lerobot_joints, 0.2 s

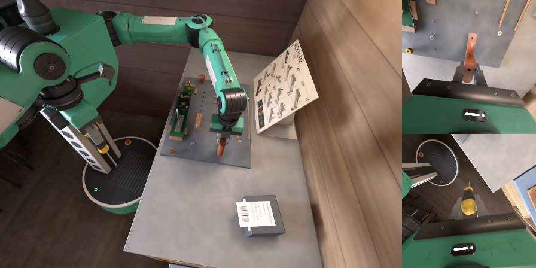R joints 117 60 -78 127 -56 108 5, 376 -257 335, -1 1 -100, 94 -35 -1, 28. L joints 97 10 -99 70 98 -86 -21, 673 -10 119, 0 1 -100, 99 17 0, 23. Torso joints 614. Base. Camera 694 -435 716, -15 57 -81, 95 31 4
{"right_j1.pos": 117.0, "right_j2.pos": 60.1, "right_j3.pos": -77.9, "right_j4.pos": 127.2, "right_j5.pos": -56.0, "right_j6.pos": 108.0, "right_j7.pos": 4.7, "right_grip.pos": 26, "left_j1.pos": 96.8, "left_j2.pos": 9.7, "left_j3.pos": -98.6, "left_j4.pos": 70.5, "left_j5.pos": 98.3, "left_j6.pos": -85.6, "left_j7.pos": -20.5, "left_grip.pos": 21, "t1.pos": 614.2, "forward.pos": 0.0, "left.pos": 0.0, "turn_left.pos": 0.0}

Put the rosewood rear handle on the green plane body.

{"right_j1.pos": 117.2, "right_j2.pos": 60.0, "right_j3.pos": -77.8, "right_j4.pos": 127.1, "right_j5.pos": -55.8, "right_j6.pos": 108.1, "right_j7.pos": 4.7, "right_grip.pos": 0, "left_j1.pos": 100.2, "left_j2.pos": 10.1, "left_j3.pos": -98.6, "left_j4.pos": 71.2, "left_j5.pos": 101.1, "left_j6.pos": -87.4, "left_j7.pos": -20.4, "left_grip.pos": 0, "t1.pos": 612.7, "forward.pos": 0.1, "left.pos": 0.0, "turn_left.pos": 0.0}
